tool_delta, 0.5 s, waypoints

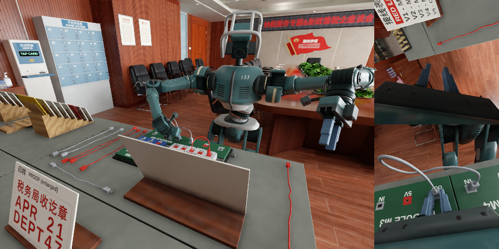R -61 459 921, 34 67 67, 89 0 -45, 15. L 391 244 440, -38 77 -52, 78 57 26, 30. Base. Camera 512, 0 38 92, 100 1 0

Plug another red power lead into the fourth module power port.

R501499490500498501516 L484440567494498529503 B500500500
